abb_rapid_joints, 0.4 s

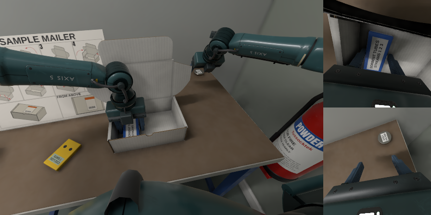R joints 100 50 -104 88 -111 59 -129, 633 -304 885, 59 -6 -81, -10 -100 1, 82. L joints 105 18 -112 102 -79 70 -101, 414 29 815, 0 -1 -100, -1 -100 1, 63. Torso joints 275. Base. Head -11 45. Camera 109 -17 1205, 70 -14 -70, -20 -98 0
T_ROB_R: MoveAbsJ [99.8,50.2,-103.6,88.2,-111.4,59.3,-128.5], vmax, fine, tool0;
T_ROB_R: g_MoveTo 81.6;
T_ROB_L: MoveAbsJ [104.7,17.9,-111.9,101.9,-79.1,70.2,-101.4], vmax, fine, tool0;
T_ROB_L: g_MoveTo 63.0;
Set_torso [274.7];
Set_base [0.0,0.0,0.0];
Set_head [-11.4,44.7];

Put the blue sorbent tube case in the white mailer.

T_ROB_R: MoveAbsJ [99.8,50.3,-103.6,88.4,-111.4,59.4,-128.5], vmax, fine, tool0;
T_ROB_L: MoveAbsJ [107.4,19.1,-109.7,102.7,-76.3,73.1,-102.1], vmax, fine, tool0;
